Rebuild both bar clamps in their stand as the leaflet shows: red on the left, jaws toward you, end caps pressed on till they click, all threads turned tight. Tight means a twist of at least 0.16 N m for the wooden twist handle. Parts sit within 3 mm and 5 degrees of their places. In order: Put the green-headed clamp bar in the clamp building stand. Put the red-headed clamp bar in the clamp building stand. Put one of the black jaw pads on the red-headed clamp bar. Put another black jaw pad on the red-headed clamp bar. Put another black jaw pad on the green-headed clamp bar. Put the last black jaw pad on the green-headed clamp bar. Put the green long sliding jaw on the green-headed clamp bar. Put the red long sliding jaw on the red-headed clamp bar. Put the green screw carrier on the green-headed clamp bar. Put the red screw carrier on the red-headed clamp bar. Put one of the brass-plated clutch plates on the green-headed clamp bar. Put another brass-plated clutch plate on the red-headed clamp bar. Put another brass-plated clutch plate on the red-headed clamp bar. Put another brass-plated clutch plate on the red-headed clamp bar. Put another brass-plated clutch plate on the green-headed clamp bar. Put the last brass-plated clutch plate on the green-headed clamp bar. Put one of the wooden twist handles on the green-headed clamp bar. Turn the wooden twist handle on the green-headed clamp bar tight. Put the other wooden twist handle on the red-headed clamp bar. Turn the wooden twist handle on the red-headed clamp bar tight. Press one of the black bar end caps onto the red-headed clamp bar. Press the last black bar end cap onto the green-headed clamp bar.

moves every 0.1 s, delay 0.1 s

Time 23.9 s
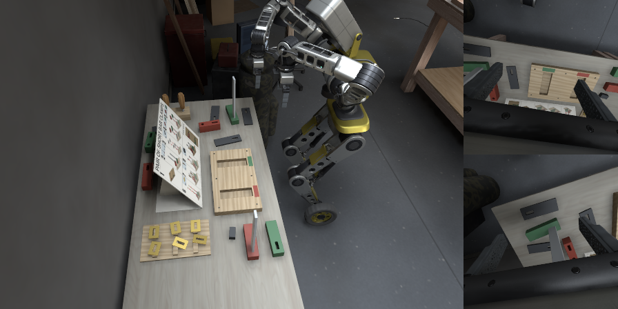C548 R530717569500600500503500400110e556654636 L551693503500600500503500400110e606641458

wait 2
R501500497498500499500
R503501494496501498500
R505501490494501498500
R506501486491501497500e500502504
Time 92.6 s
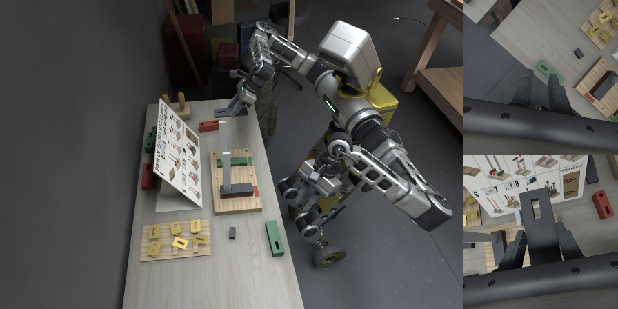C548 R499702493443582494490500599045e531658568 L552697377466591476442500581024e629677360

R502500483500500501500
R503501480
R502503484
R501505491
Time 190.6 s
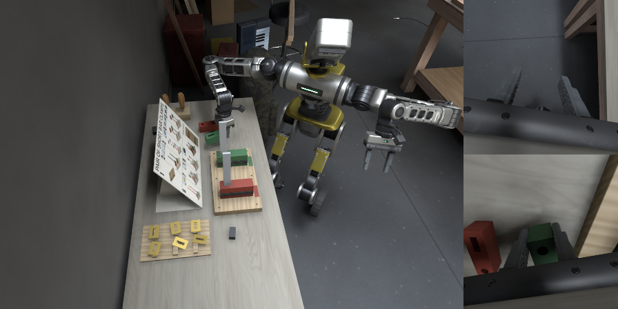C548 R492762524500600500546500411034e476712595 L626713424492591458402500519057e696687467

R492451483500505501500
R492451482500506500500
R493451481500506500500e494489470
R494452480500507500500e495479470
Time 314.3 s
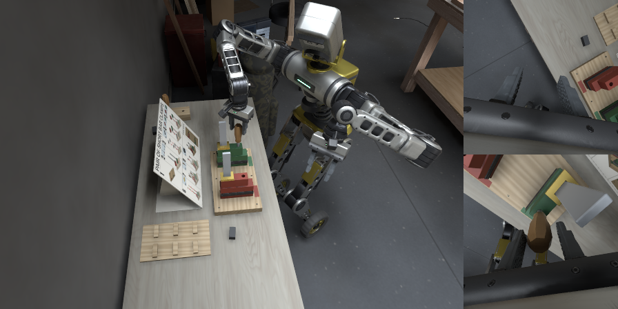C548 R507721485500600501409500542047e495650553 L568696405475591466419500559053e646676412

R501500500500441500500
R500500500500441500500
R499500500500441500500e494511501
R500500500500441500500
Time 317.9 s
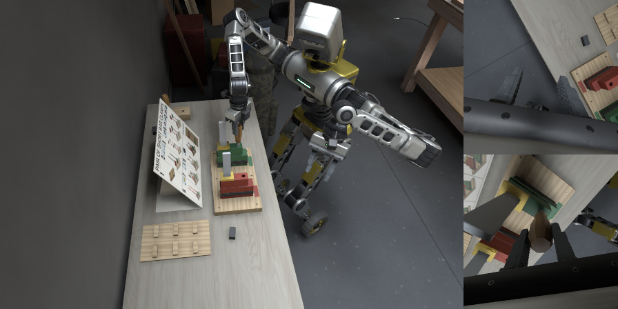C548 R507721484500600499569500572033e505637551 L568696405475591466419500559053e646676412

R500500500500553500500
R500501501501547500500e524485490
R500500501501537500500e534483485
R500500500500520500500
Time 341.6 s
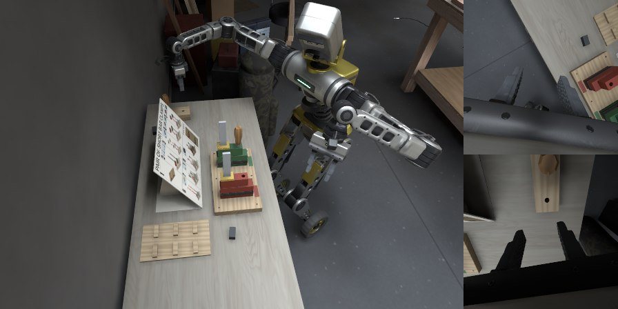C548 R436726571501600500466500594049e494672612 L568696405475591466419500559053e646676412

R457513499500487501500
R468510494500491501500
R479507492500495501500
R489503495
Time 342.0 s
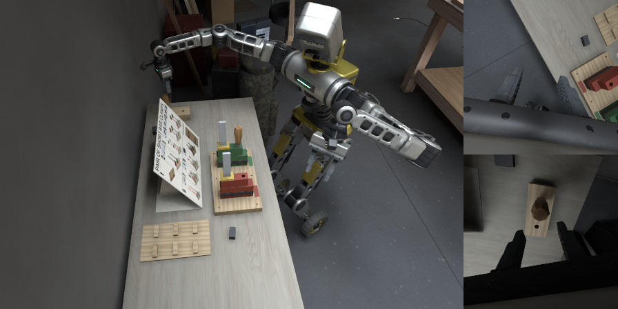C548 R418731572501600500448500586049e486674595 L568696405475591466419500559053e646676412

R496501498
hold
hold
R500506499
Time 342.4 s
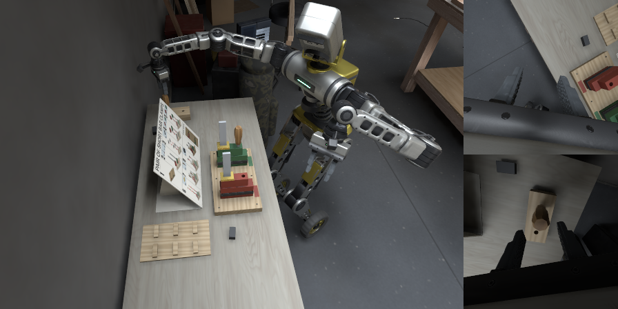C548 R415732571500600500447500585049e485675590 L568696405475591466419500559053e646676412

R501513500
R501521501501500500500
R500525501
R500523500
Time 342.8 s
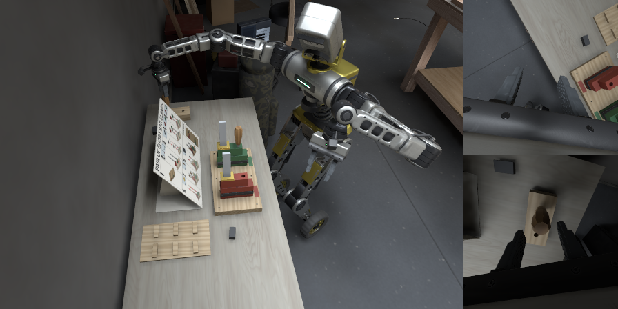C548 R416737571500600500447500585049e485677591 L568696405475591466419500559053e646676412

R500519499
R500514500
R500510500
hold
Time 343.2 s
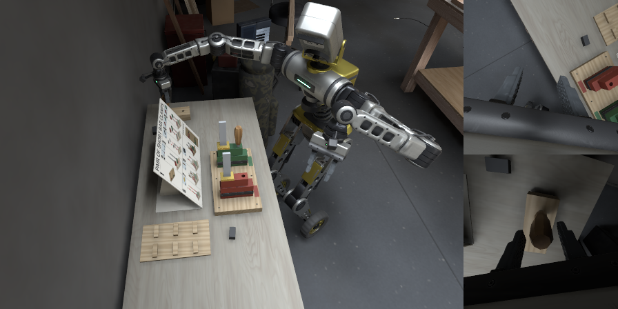C548 R416746571500600501447499585049e484681591 L568696405475591466419500559053e646676412

R500501500
hold
hold
R500500499500500500460
R500500500500500500460
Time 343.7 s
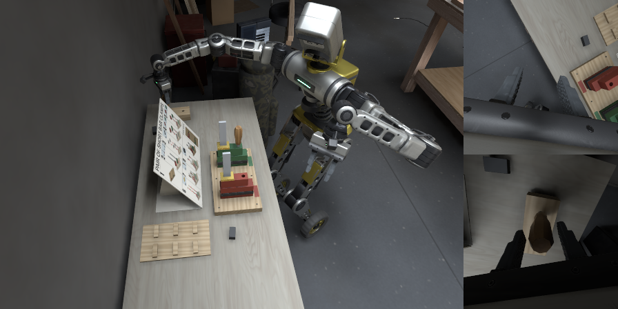C548 R416747571500600501447499585049e484682591 L568696405475591466419500559053e646676412

R500500500500500500463
hold
R500499500
R500491500
R500481500
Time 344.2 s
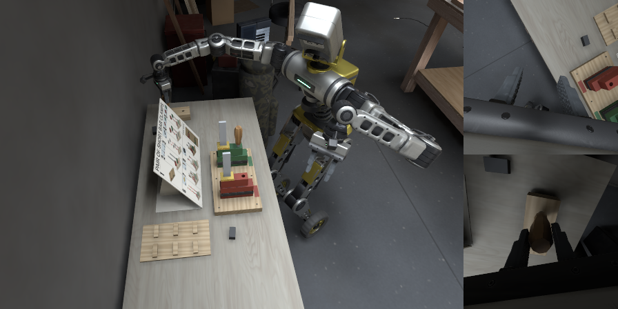C548 R416747571500600501447499585033e484682590 L568696405475591466419500559053e646676412

R500471500500499500500
R500464500500497500500
R502456497500491500500
R505451493500485500500
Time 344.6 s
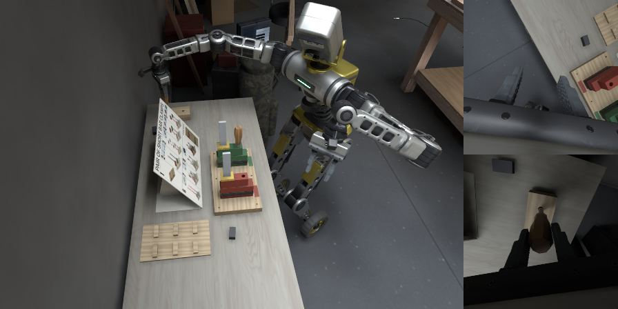C548 R416736571500600501445499584033e485677591 L568696405475591466419500559053e646676412

R509449488500479500500
R512450483500475500500
R516453476500472500500
R520457472500469500500e506478496
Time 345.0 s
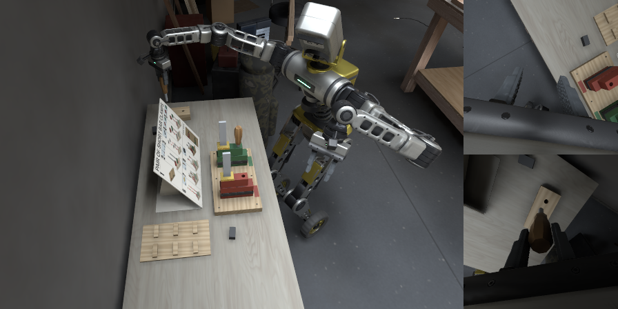C548 R419714566499600500423499564033e487668591 L568696405475591466419500559053e646676412

R523462469500467499500e506479494
R524466468500467499500
R524471466500466500500
R525475466500466500500
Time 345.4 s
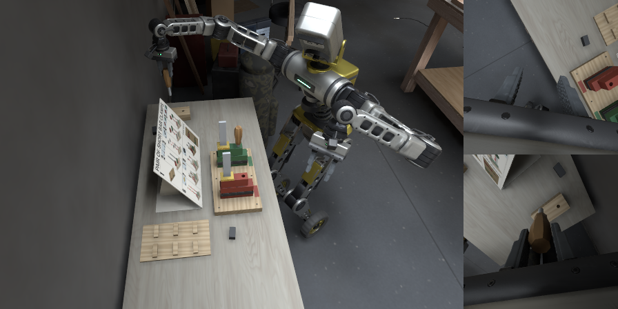C548 R428697553500600500402499521033e489659589 L568696405475591466419500559053e646676412

R525478466500466500500
R525480466500466499500
R525483466500466499500
R525485465500466500500
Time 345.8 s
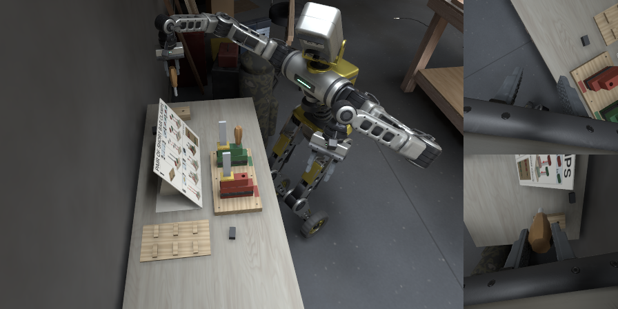C548 R439687538499600500405499470033e490655584 L568696405475591466419500559053e646676412

R525486466500466500500
R525488466500466499500
R525489465500466499500
R526490465500466500500e504491479
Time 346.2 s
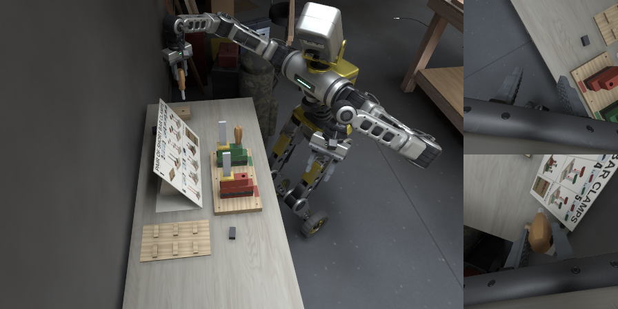C548 R450681523500600500432500426033e491652577 L568696405475591466419500559053e646676412

R527491465499466500500e505492479
R527492464499466500500e507491476
R527493463500467500500e509490473
R527494462500467500500e510491471
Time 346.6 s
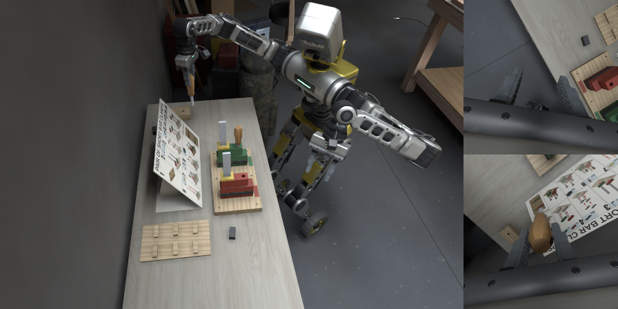C548 R461678507500600499478499403033e493648567 L568696405475591466419500559053e646676412

R529495460500466500500
R530496459500466500500
R531498457500466500500
R532499456500467500500
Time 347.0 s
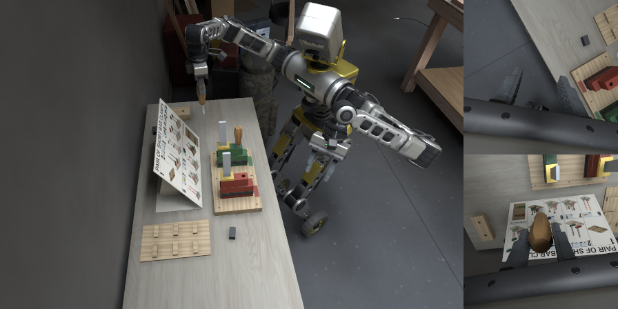C548 R474675490500600500528500404033e497646553 L568696405475591466419500559053e646676412

R533502456500470500500
R533504456500473500500
R530507458500476500500
R527510462499480500500
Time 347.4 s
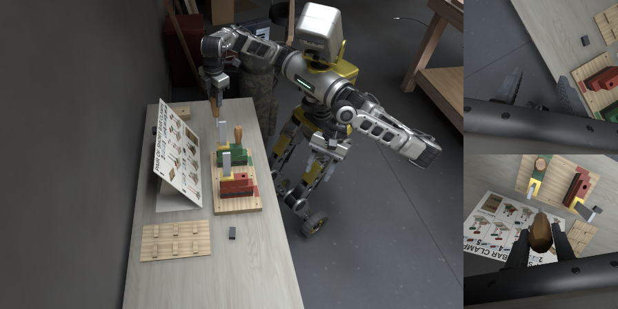C548 R488676471500600500568500426033e506648535 L568696405475591466419500559053e646676412

R520512473499486500500
R511512485500492500500
R504507494
hold
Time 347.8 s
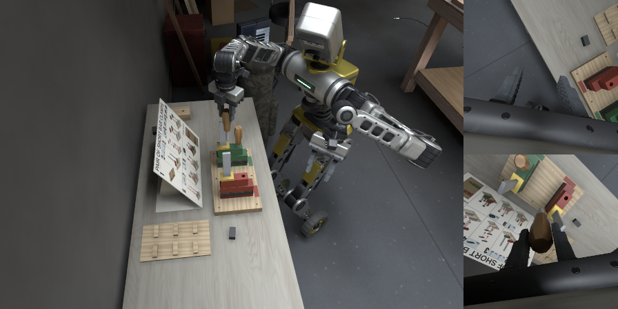C548 R496681458500600500582500443033e513651524 L568696405475591466419500559053e646676412

hold
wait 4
R500499501
hold
hold
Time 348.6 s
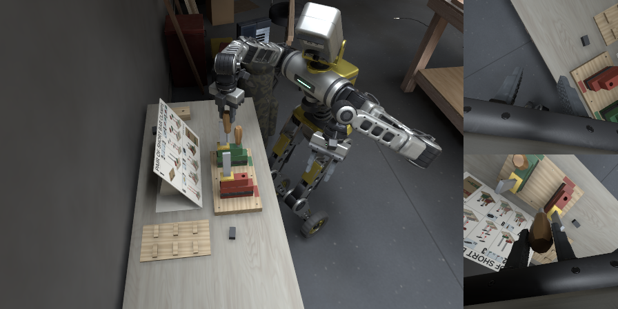C548 R497682458500600500583500444033e513652524 L568696405475591466419500559053e646676412

hold
B500500505
B500500519
L501500500 B500500536
R502500499500499500500 L502500499 B500500549
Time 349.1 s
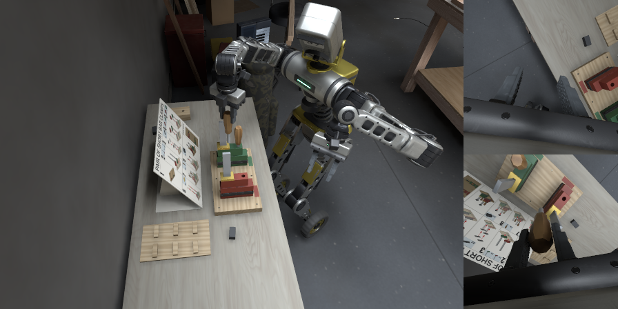C548 R498682456501600500584500445033e513651522 L571696404476591465418500557053e649676413

B500500551
B500500542
R499499500 B500500524
hold
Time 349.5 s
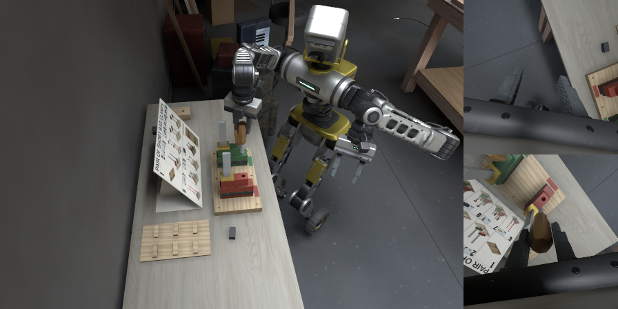C548 R511682443500600501591500459033e516652510 L590696402481591462411500545053e666677422

R498500501 L498500501
hold
hold
hold
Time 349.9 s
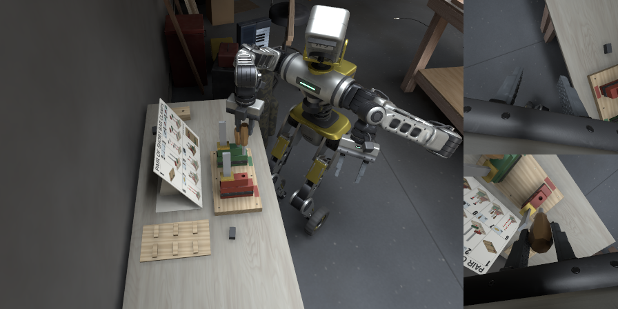C548 R511682442501600500591500460033e516652509 L591696402482591462410500544053e667676423

hold
hold
R500508500
R500517500
R499530501
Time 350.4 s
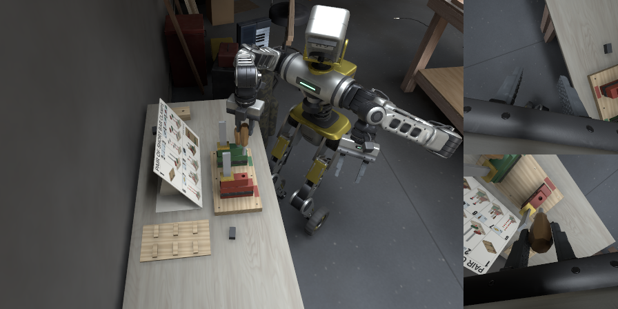C548 R511683442500600500592500460033e515652509 L591696402482591462410500544053e667676423

R500540501
R500545500
R500542500500501500500
R500532500
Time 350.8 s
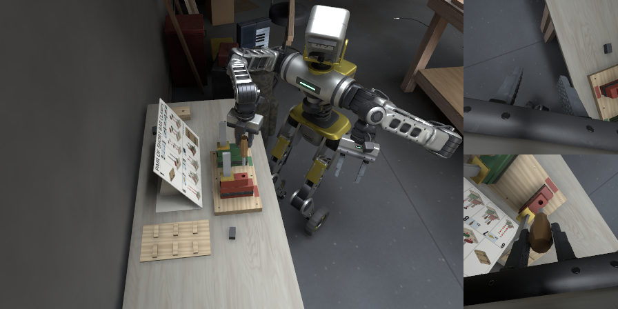C548 R511699442500600500591500460033e506658512 L591696402482591462410500544053e667676423

R501520500
R501509500
hold
hold
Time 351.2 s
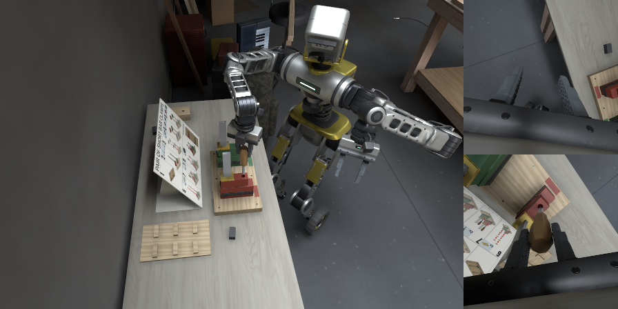C548 R511709442500600500591500459033e503662513 L591696402482591462410500544053e667676423

hold
R500502501
R500506502
R500508502
R500507501499500501500
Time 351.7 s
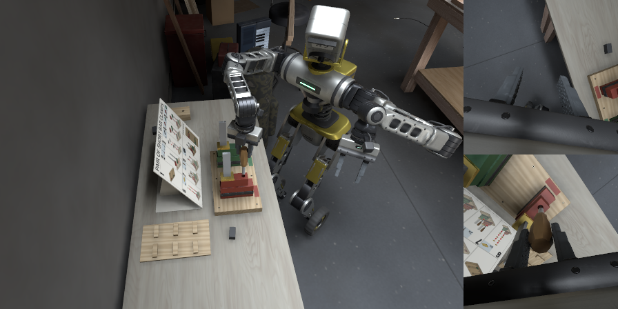C548 R511710442500600500591500459033e503663513 L591696402482591462410500544053e667676423

R500506501
R500506501500500500500
R500507500
R500508499
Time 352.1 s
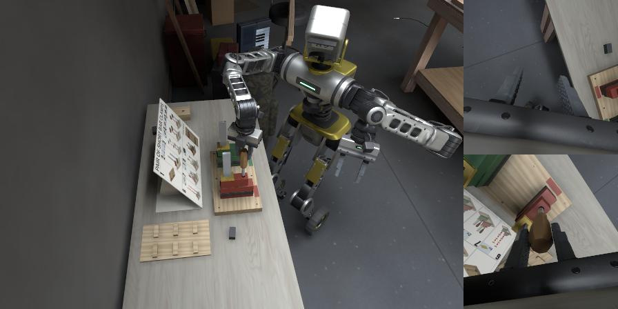C548 R511713443500600500591500459033e501664514 L591696402482591462410500544053e667676423

R500509500
R500510500
R500510500
R500508500
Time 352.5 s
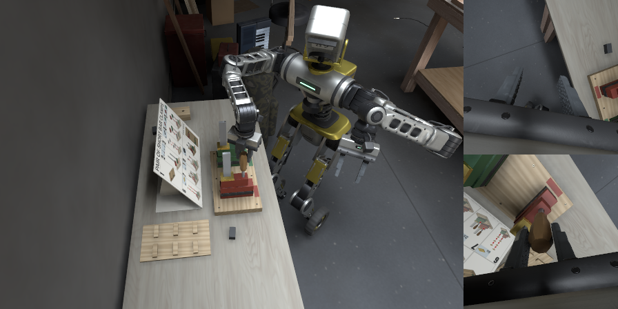C548 R511718442500600500591500459033e500666514 L591696402482591462410500544053e667676423

R500504500
hold
hold
R500501500500523500500
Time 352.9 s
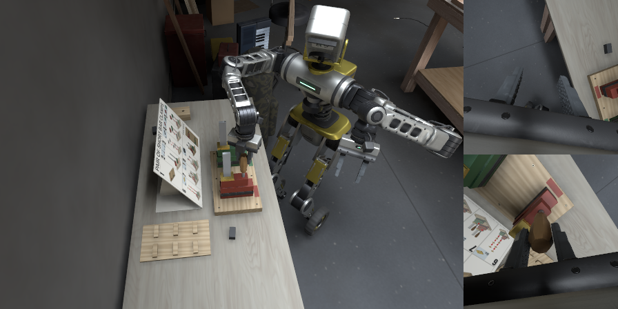C548 R511719442500600500591500459033e500667514 L591696402482591462410500544053e667676423

R500501500500546500500e503493500
R500501500500555500500
R500501500500556500500
R500501499500556500500
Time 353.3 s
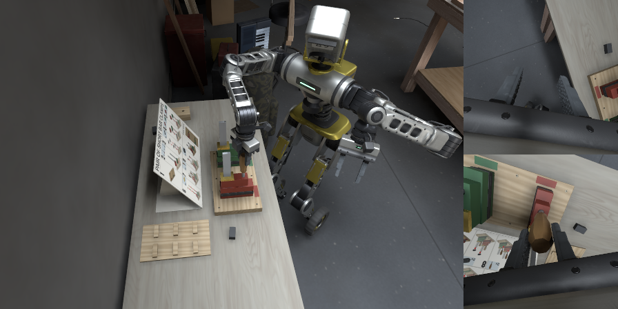C548 R512720442500600500548500412033e501665514 L591696402482591462410500544053e667677423

R500501499500555500500
R500501500500555500500
R500501500500556500500e504492500
R499501500500556500500
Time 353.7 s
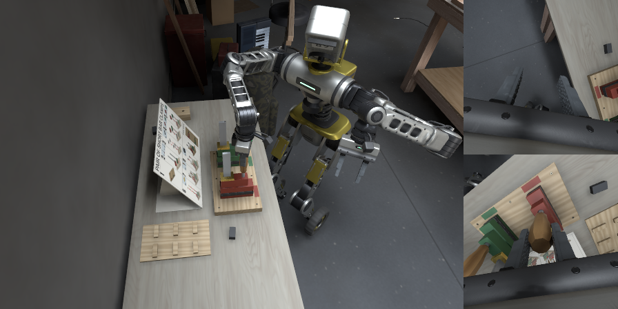C548 R512720442500600500468500405033e502663514 L591696402482591462410500544053e667677423

R499501499500556500500
R499501500500556500500
R499502500500556500500
R499502500500555500500
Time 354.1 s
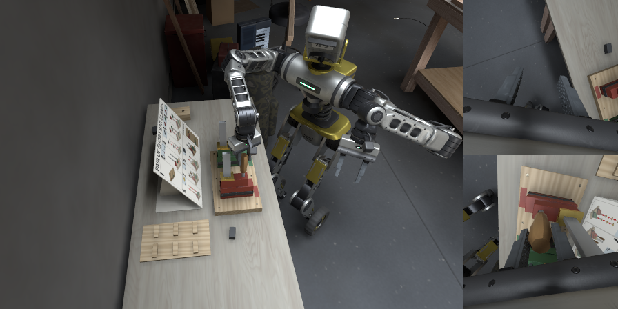C548 R511720442500600500408500461033e504660513 L591696402482591462410500544053e667676423

R499502500500555500500e505492499
R499502500500556500500
R499502500500556500500
R499502500500556500500
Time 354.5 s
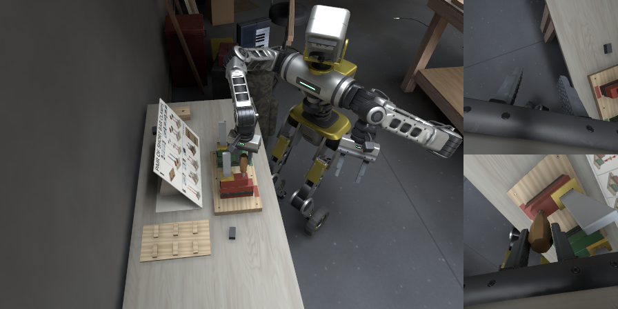C548 R511720442500600500409500541033e506657513 L591696402482591462410500544053e667676423

R499502500500556500500
R499502500500556500500e508491499
R499502500500555500500
R500502501500555500500
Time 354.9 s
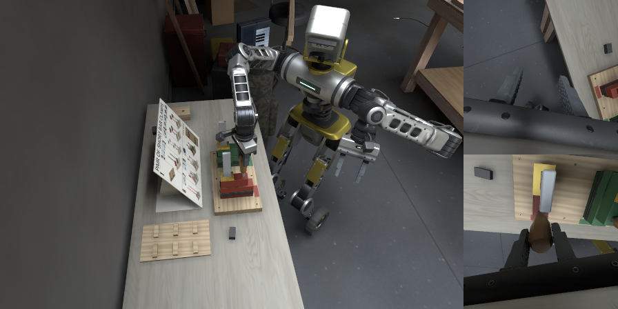C548 R511720442501600500469500595033e508654513 L591696402482591462410500544053e667676423

R500502501500556500500e503496499
R500502500500556500500e499501500
R500502500500556500500
R500502501500555500500
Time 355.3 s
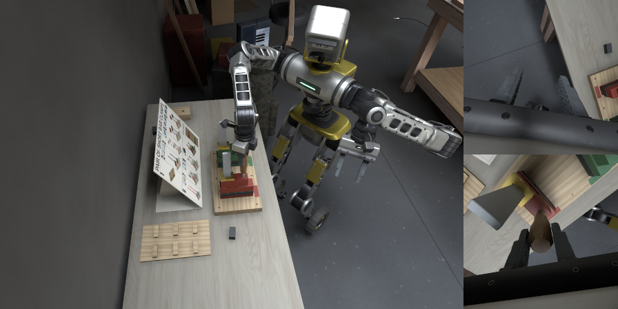C548 R511720442500600499550500587033e510652513 L591696402482591462410500544053e667676423

R500502501500553500500
R500502500500545500500
R500502500500535500500
R500502500500529500500e511493497
